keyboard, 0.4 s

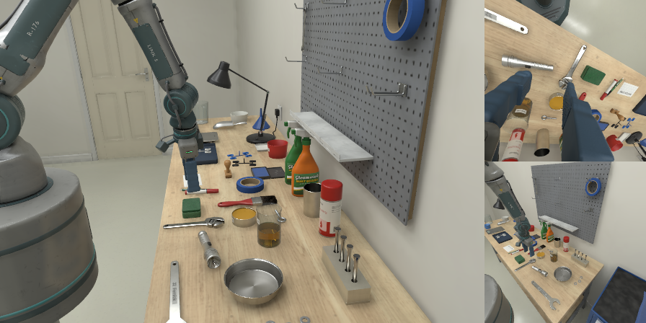R -169 425 971, -2 97 23, -25 -22 94, 56. Camera 644, -1 37 93, 100 3 0

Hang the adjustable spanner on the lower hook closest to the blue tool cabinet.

> a11 f75 w55 e5 j1 x20
